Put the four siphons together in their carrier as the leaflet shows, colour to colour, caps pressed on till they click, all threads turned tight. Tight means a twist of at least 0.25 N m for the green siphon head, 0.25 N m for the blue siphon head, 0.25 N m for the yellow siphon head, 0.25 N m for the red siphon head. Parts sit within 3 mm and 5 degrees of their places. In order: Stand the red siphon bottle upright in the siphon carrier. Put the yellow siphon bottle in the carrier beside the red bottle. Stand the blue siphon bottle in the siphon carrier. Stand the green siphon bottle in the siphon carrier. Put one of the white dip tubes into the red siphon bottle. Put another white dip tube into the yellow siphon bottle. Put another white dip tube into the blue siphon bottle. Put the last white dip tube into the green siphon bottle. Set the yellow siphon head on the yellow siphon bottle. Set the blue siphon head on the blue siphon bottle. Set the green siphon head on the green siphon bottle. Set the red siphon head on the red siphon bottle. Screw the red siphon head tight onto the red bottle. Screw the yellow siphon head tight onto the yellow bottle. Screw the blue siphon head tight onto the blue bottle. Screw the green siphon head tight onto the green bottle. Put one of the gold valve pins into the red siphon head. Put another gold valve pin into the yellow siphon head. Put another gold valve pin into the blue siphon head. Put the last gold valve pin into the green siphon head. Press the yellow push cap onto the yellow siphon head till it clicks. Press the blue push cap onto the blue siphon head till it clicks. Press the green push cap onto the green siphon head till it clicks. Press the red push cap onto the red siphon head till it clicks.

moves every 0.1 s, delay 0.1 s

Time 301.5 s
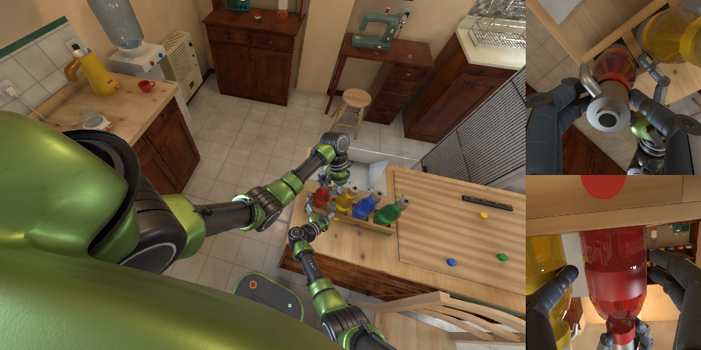C558 R564716350529520594404500530079t500451646i512548647m488548647e548656234 L565691354496600505554506416032t500524644i512475647m488476646e494638307

R497499492 Lt500484495i500515496m500514496
R494499483 L500498499t500497499i500503499m500503499
R491499470 L500489499t500501500i500499500m500499500
R492499463 L499478498t500502500i500497500m500497500
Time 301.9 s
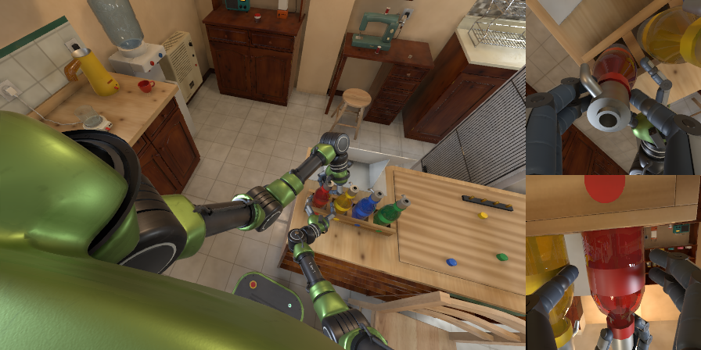C558 R563716347529520594404500530079t500451646i512548647m488548647e548656232 L565691354496600505554506416034t500526644i512474647m488475646e494638307

R506499462 L500464499t500503500i500497500m500497500
R521499467 L499457499t500506500i500494500m500494500
R536499474 L500452499501498500500t500515501i500487500m500486500
R544500480 L500452499502494501500t500519501i500482500m500481500
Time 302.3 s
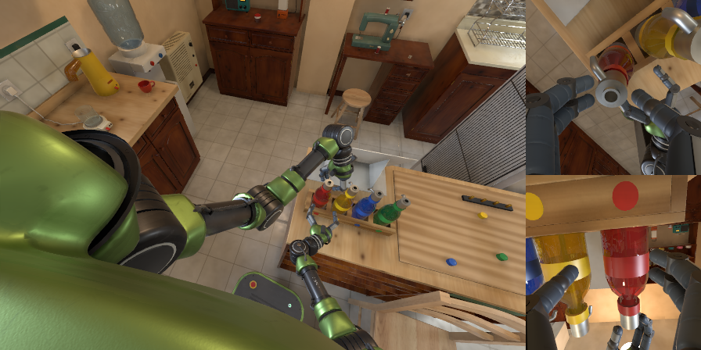C558 R565716337529520594404500529079t500451646i512548647m488548647e551657221 L565680355497600505554506416044t500531645i512469647m488470647e495638308

R547500487 L502460500503488502500t500515501i500485500
R546499495 L502470500505483504500t500509500m500491500
R536499508 L503479501505479505500
R524499518 L504484501506477506500
